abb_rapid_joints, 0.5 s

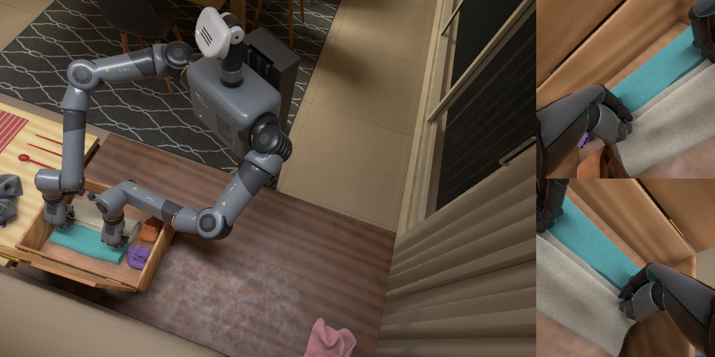R joints 84 48 -111 77 90 -35 19, 672 -211 847, -20 -21 -96, 85 46 -28, 0, tips 17 44 121, 25 58 124, 6 57 123, -13 53 121. L joints 63 22 -77 82 46 -83 104, 581 -36 845, -25 -14 -96, -85 -45 28, 0, tips 17 -42 121, 25 -59 125, 6 -58 124, -13 -54 121. Torso joints 684. Base. Camera 518 549 2074, -36 -27 -89, -71 70 8
T_ROB_R: MoveAbsJ [84.1,47.9,-110.8,76.7,90.4,-34.8,19.3], vmax, fine, tool0;
T_ROB_R: g_MoveTo 0.0;
T_ROB_R: Set_thumb [17.5,43.6,121.1];
T_ROB_R: Set_index [24.5,58.4,124.5];
T_ROB_R: Set_middle [5.6,57.0,123.5];
T_ROB_R: Set_ring [-13.1,52.9,121.3];
T_ROB_L: MoveAbsJ [63.0,22.2,-77.3,82.3,46.5,-83.3,104.1], vmax, fine, tool0;
T_ROB_L: g_MoveTo 0.0;
T_ROB_L: Set_thumb [17.1,-42.3,121.2];
T_ROB_L: Set_index [24.6,-58.9,124.8];
T_ROB_L: Set_middle [5.6,-58.5,124.0];
T_ROB_L: Set_ring [-13.2,-53.9,121.4];
Set_torso [683.6];
Set_base [0.0,0.0,0.0];

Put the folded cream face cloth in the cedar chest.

T_ROB_R: MoveAbsJ [83.1,41.2,-107.3,66.1,97.7,-43.5,11.0], vmax, fine, tool0;
T_ROB_R: Set_thumb [20.5,66.8,109.0];
T_ROB_R: Set_index [22.5,39.6,116.5];
T_ROB_R: Set_middle [5.6,49.4,120.2];
T_ROB_R: Set_ring [-13.3,53.6,121.3];
T_ROB_L: MoveAbsJ [63.1,21.9,-74.4,78.0,52.1,-81.8,98.6], vmax, fine, tool0;
T_ROB_L: g_MoveTo 0.6;
T_ROB_L: Set_thumb [21.1,-67.1,109.2];
T_ROB_L: Set_index [22.6,-40.5,117.3];
T_ROB_L: Set_middle [5.6,-49.7,120.0];
T_ROB_L: Set_ring [-13.2,-53.1,121.4];
